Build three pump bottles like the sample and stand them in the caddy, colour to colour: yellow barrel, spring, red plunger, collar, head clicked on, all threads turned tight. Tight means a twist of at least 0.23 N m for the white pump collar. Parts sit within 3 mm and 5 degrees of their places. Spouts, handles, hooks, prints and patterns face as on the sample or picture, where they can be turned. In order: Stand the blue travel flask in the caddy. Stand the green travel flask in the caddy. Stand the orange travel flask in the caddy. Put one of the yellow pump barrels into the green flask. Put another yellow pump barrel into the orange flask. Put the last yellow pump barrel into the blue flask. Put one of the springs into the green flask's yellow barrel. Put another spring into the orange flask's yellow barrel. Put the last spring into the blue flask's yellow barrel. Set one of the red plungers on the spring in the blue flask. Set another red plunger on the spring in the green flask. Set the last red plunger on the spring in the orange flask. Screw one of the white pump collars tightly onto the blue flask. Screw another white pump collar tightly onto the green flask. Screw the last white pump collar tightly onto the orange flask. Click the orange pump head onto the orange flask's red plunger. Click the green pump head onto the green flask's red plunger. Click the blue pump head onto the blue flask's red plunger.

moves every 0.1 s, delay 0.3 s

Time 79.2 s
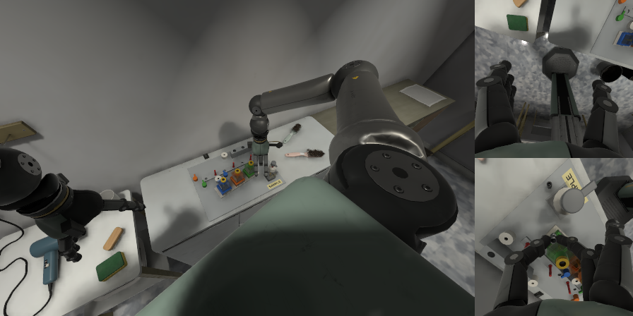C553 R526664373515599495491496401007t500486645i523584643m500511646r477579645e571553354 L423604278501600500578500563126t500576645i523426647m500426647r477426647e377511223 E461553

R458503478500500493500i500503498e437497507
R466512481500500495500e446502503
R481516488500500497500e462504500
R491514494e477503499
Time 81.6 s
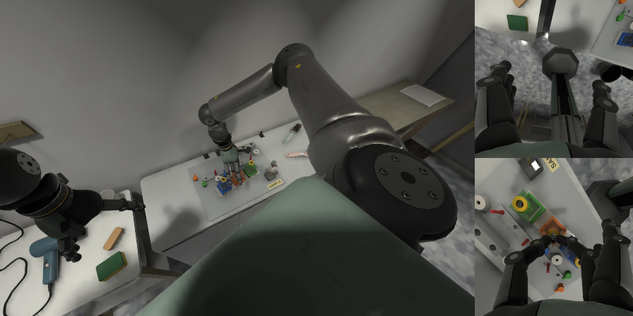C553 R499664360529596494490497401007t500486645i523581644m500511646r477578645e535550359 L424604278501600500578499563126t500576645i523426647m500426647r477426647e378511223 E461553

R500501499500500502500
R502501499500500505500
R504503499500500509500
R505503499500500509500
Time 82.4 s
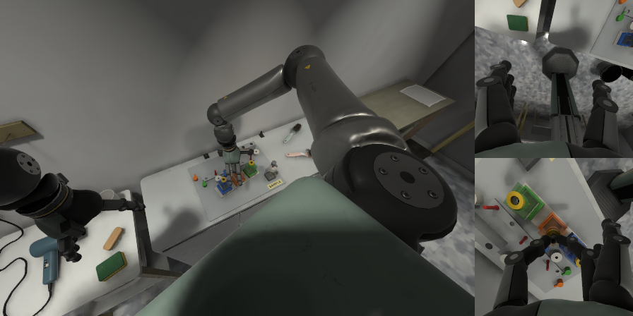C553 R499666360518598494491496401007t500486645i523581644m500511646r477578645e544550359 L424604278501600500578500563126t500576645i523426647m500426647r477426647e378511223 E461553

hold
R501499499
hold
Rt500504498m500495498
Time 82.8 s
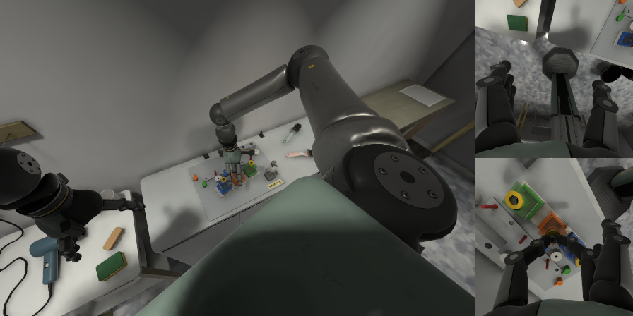C553 R499666360517598494491496401007t500486645i523581644m500511646r477578645e545550359 L424604278501600500578499563126t500576645i523426647m500426647r477426647e378511223 E461553

Rt500501500m500499500
R500498499t500499500m500501500
hold
Rt500499500m500501500
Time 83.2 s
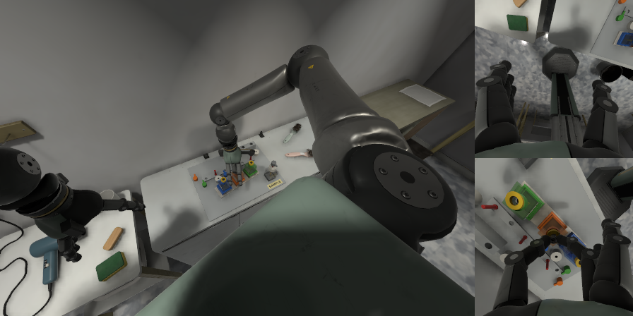C553 R499666360517598494491496401007t500486645i523581644m500511646r477578645e544550359 L424604278501600500578500563126t500576645i523426647m500426647r477426647e378511223 E461553

Rt500498500
Rt500495500m500504500
Rt500494500i500511494m500506500r500512493
R500495499t500496500i500512492r500516491
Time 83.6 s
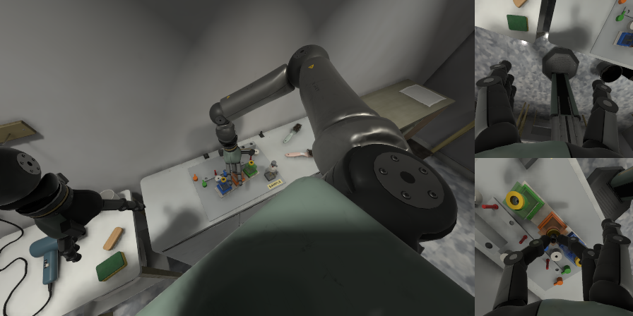C553 R499666360517598494491496401011t500485645i523581644m500513647r477578645e545550359 L424604278501600500578499563126t500576645i523426647m500426647r477426647e378511223 E461553

R500488499i500511493r500517490
R504477499500499501500i500511491r500515490
R512466501500497503500i500512491r500510492
R521460503500495505500i500510492r500507494
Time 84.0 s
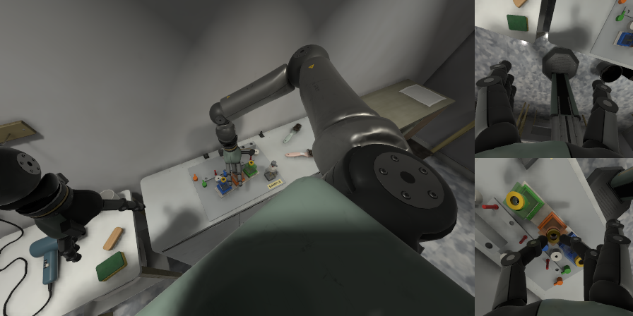C553 R499664360517598494491495401021t500480645i523590639m500519647r477591638e545549359 L424604278501600500578500563126t500576645i523426647m500426647r477426647e378511223 E461553

R531460505500492506500i500507494e551480490
R537464507500490508500i500506494
R540470508500490509500i500504496
R542477508499489509500i500503498r500501499
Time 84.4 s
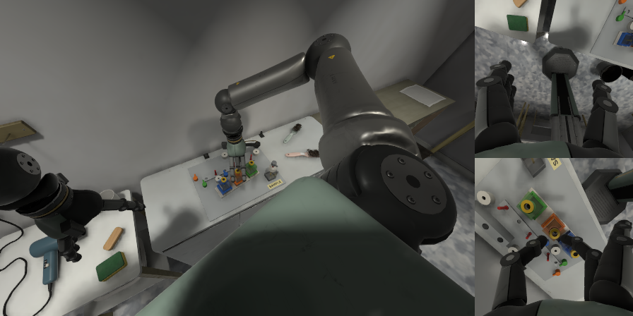C553 R507649362511599495499495400022t500480645i523598633m500519647r477601630e563542357 L424604278501600500578499563126t500576645i523426647m500426647r477426647e378511223 E461553

R542483508498489509500
R543492508498488510500i500504496
R543501508498488510500
R542513507498489509500
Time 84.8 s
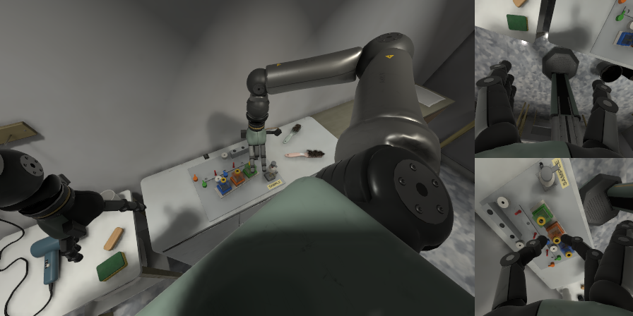C553 R522640366499600495514495401022t500480645i523599632m500519647r477602629e590544345 L424605278501600500578499563126t500576645i523426647m500426647r477426647e377512223 E461553

R539525507498489508500
R534536506498490507500
R527546505498492506500
R520553504499495504500
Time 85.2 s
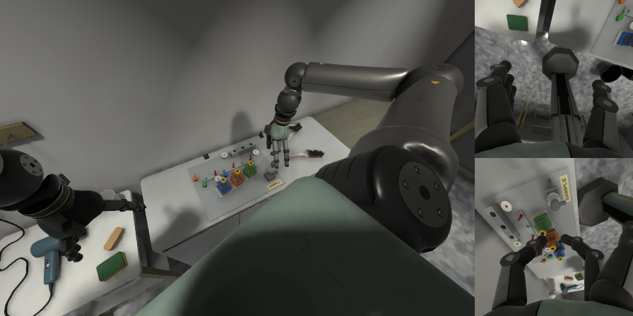C553 R540642370486599491531495405022t500480645i523602629m500519647r477602629e606553332 L423605278501600500578499563126t500576645i523426647m500426647r477426647e377512223 E461553

R514557502499496503500e484503516
R510555501e480506519
R505546500501499501500e481511516
R502535499e484512513
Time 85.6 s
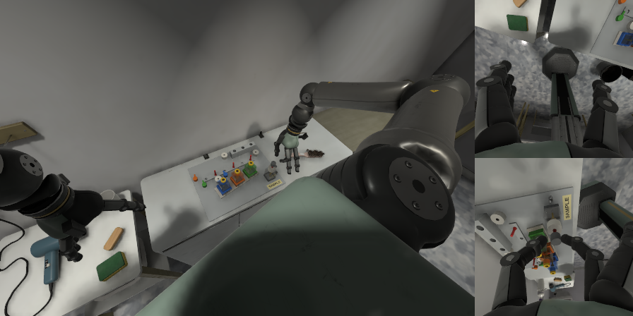C553 R551664372480597486541495409022t500480645i523602629m500519647r477603629e604554334 L423605278501600500578500563126t500576645i523426647m500426647r477426647e377512223 E461553

R501523497e489511509
R500514498500500500500
R500507499
R499503499
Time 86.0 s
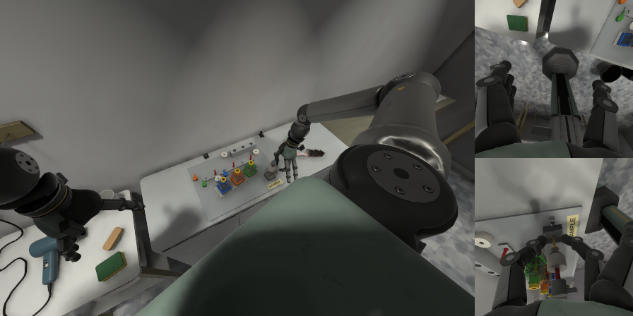C553 R553683372479597485543495410022t500480645i523602629m500519647r477603629e598558339 L423604278501600500578500563126t500576645i523426647m500426647r477426647e377511222 E461553

hold
hold
hold
hold
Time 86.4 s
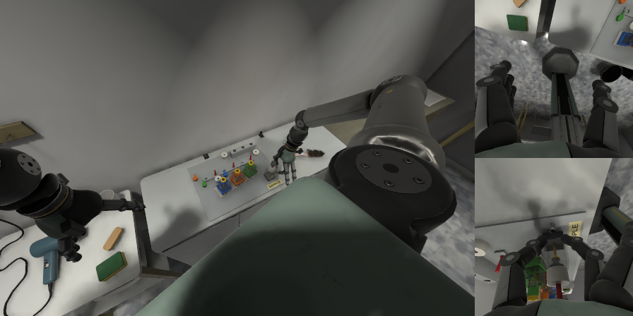C553 R553685372479596485543495410022t500480645i523602629m500519647r477603629e596559341 L423604278501600500578500563126t500576645i523426647m500426647r477426647e377511223 E461553

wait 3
R501504499
R501509499
R501511499
R500510499t500502500m500498500
R500507498t500505500m500494500
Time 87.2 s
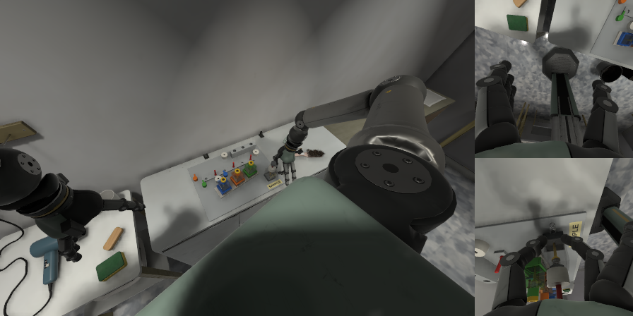C553 R553687373479597485543495410022t500480645i523602629m500519647r477603629e595560341 L423604278501600500578500563126t500576645i523426647m500426647r477426647e377511223 E461553

R500503499
Rt500505500m500494500
Rt500505500m500494500
Rt500505500m500494500
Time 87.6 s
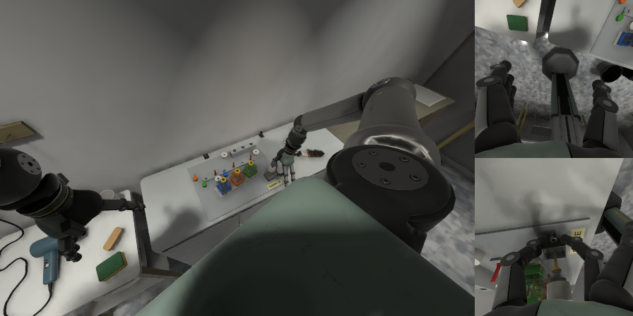C553 R553691373479596484543495410015t500483645i523602629m500515647r477603629e593561342 L423604278501600500578500563126t500576645i523426647m500426647r477426647e377511223 E461553

Rt500501500m500498500
Rt500503498i500499501m500494497r500499501
Rt500506497i500496504m500489495r500495504
Rt500507497i500494505r500494505
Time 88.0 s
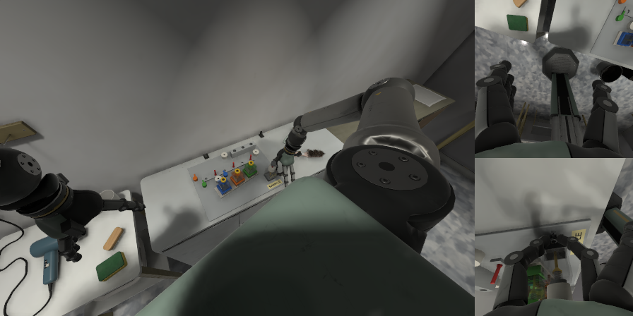C553 R553691373479596485543495410008t500486646i523602629m500512648r477603629e593561342 L423604278501600500578500563126t500576645i523426647m500426647r477426647e377511223 E461553

Ri500494505r500494505
Rt500507498i500494505r500494505
Ri500494505r500494505
R500497498i500493505r500493505
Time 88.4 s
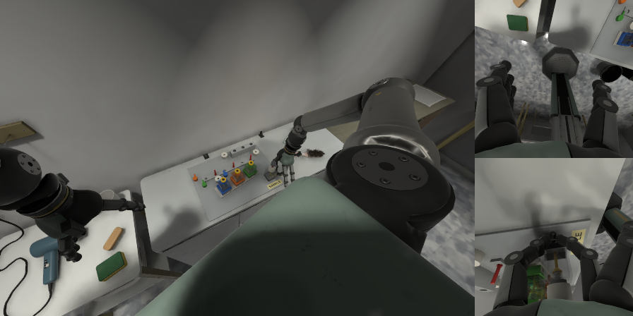C553 R553691373479596485543495410007t500486645i523599633m500511647r477598632e593561342 L423604278501600500578500563126t500576645i523426647m500426647r477426647e377511223 E461553

R500491498i500493505r500493504
R499483499r500493504
R498469499t500507497i500495503r500493504
R498456499r500493504
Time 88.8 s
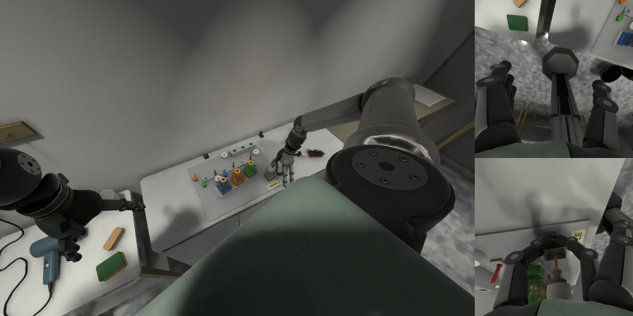C553 R554690372479597485543495410007t500486645i523590639m500511647r477590639e594561342 L423604278501600500578500563126t500576645i523426647m500426647r477426647e377511223 E461553

R496447497r500493504
R493442496i500497501m500489496r500494503
R489439496501500499500
R486440494i500497502r500497501
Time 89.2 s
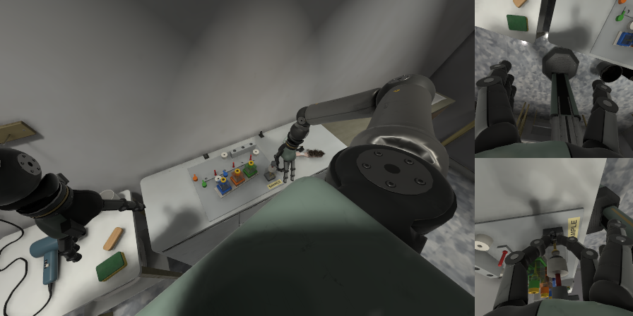C553 R553673372479597485543495410007t500487645i523586642m500511647r477582643e602555335 L423604278501600500578500563126t500576645i523426647m500426647r477426647e377511223 E461553

R481443492500500499500i500495502
R476444491500500498500
R469449489500500497500i500498501
R462454486500500497500i500498501
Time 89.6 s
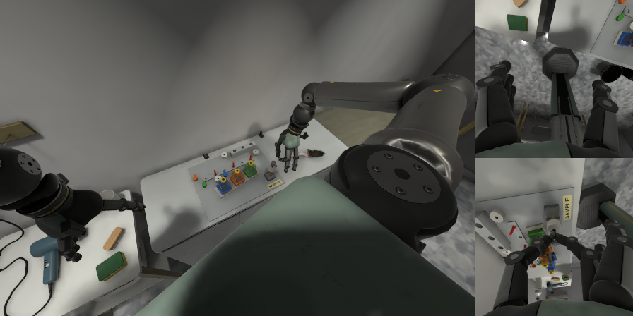C553 R548650371479597486543496410007t500487645i523583643m500511647r477578645e608552329 L423604278501600500578500563126t500576645i523426647m500426647r477426647e377512223 E461553

R455464484501499497500
R450474482501499497500e472490526
R447487480501500497500e464485529
R445498480502500497500
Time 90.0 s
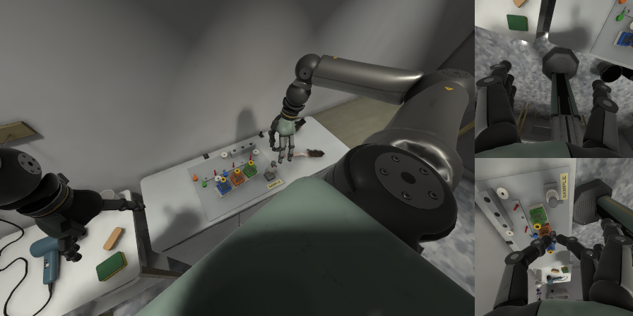C553 R534630366483598488542496409007t500487645i523579645m500511647r477577645e603550335 L423604278501600500578500563126t500576645i523426647m500426647r477426647e377511223 E461553

R447511480502500497500
R450521480501500497500e446492528
R453531481501500497500e446496526
R458537484502500498500
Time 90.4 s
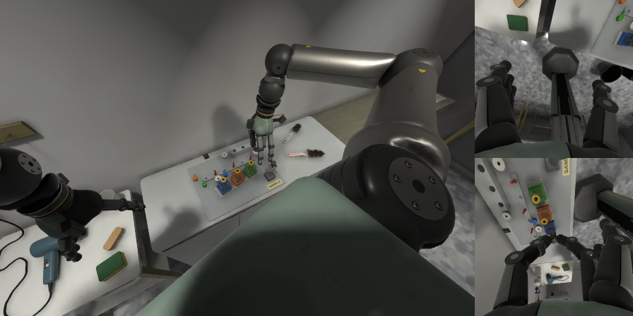C553 R511626358488599490543496410007t500487645i523578645m500511647r477577645e586545348 L423604278501600500578500563126t500576645i523426647m500426647r477426647e378511223 E461553

R465545486501500498500
R473547489501500499500
R483544492
R492537495
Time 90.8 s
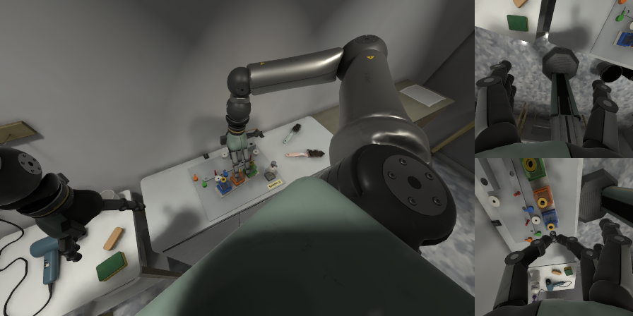C553 R490643350493599492542495410007t500487645i523578645m500511647r477577645e564547357 L424604278501600500578500563126t500576645i523426647m500426647r477426647e378511223 E461553

R497526497
R499517498
R500509499501500500500
R500504499
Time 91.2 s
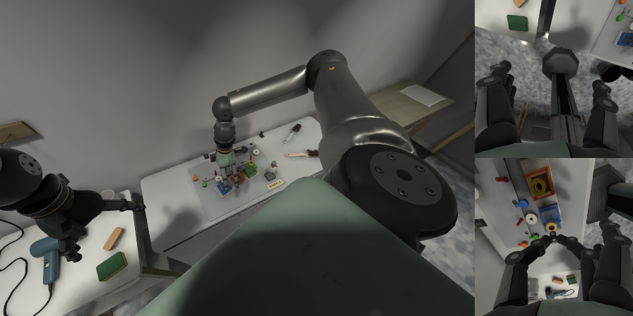C553 R485659348494600492542496409007t500487645i523578645m500511647r477577645e555555358 L424604278501600500578500563126t500576645i523426647m500426647r477426647e378511223 E461553

hold
hold
R501499499
hold
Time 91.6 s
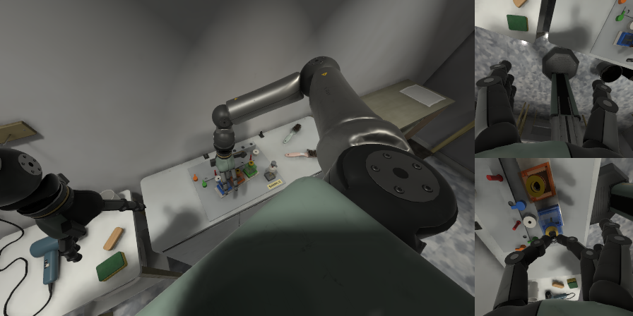C553 R484663348494600493542496409007t500487645i523578645m500511647r477577645e554556359 L424604278501600500578499563126t500576645i523426647m500426647r477426647e378511223 E461553

hold
hold
hold
hold
hold
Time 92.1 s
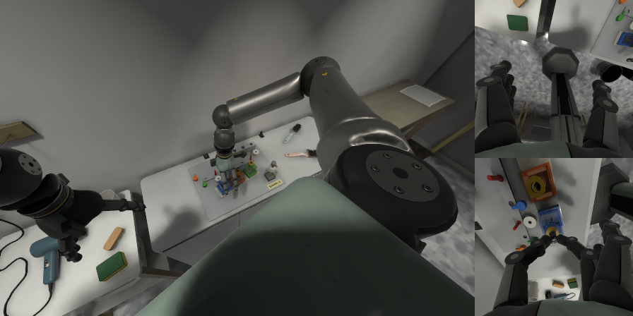C553 R485663348494600493542496409007t500487645i523578645m500511647r477577645e554556358 L424604278501600500578499563126t500576645i523426647m500426647r477426647e378511223 E461553

R499500499
R498501498
R497501498
R497501498
R497502498
R498502498
R499502498
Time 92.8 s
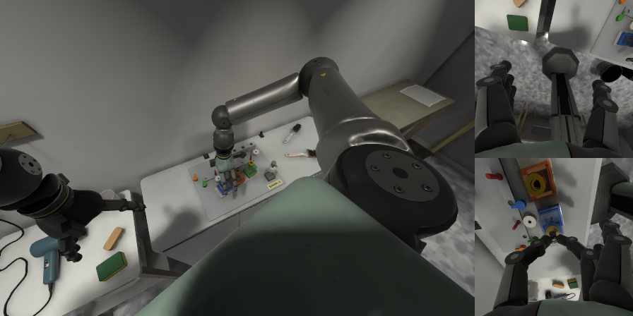C553 R483664348494600493542496409007t500487645i523578645m500511647r477577645e553557359 L424604278501600500578500563126t500576645i523426647m500426647r477426647e378511223 E461553

R499502497
R499502497500500501500
R500501499499500502500
R502501500497500503500
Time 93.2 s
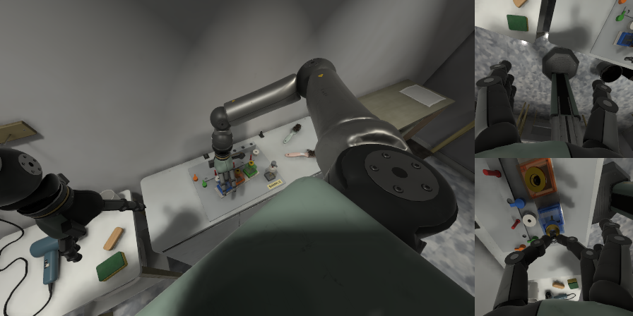C553 R483665348494600493542496409007t500487645i523578645m500511647r477577645e551558359 L424604278501600500578500563126t500576645i523426647m500426647r477426647e378511223 E461553

R503503501494500506500
R503503501494500507500
hold
R500499500499500501500
